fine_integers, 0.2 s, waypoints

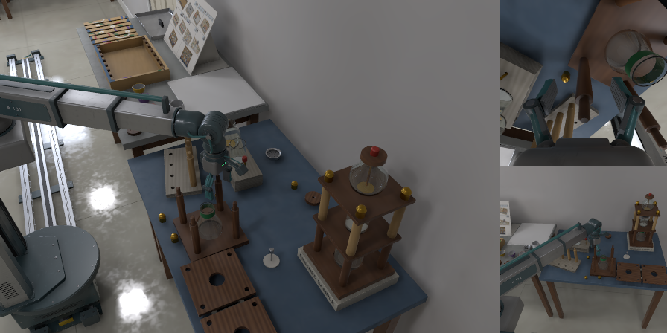R 626 -486 114, 0 0 -100, -87 -50 0, 80. Camera 297 -1339 1011, 34 66 -67, 89 -46 -1
62554,-48641,11446,-27205,15705,-57,7979

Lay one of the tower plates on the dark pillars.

62554,-48640,11746,-27204,15706,-61,7978
